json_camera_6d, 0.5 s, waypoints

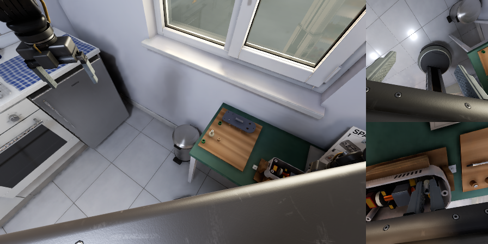R 549 251 652, 0 55 84, 83 47 -31, 11. L -334 -125 462, 0 55 84, 98 -15 10, 110. Base. Camera 799, 0 -55 -84
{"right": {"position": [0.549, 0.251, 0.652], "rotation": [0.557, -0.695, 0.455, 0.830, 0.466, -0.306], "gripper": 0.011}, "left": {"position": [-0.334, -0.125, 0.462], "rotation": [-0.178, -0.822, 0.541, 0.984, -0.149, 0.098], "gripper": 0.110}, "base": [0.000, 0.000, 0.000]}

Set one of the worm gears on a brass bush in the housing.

{"right": {"position": [0.549, 0.249, 0.650], "rotation": [0.557, -0.695, 0.454, 0.830, 0.466, -0.305], "gripper": 0.026}, "left": {"position": [-0.334, -0.125, 0.462], "rotation": [-0.178, -0.822, 0.541, 0.984, -0.149, 0.097], "gripper": 0.110}, "base": [0.000, 0.000, 0.000]}
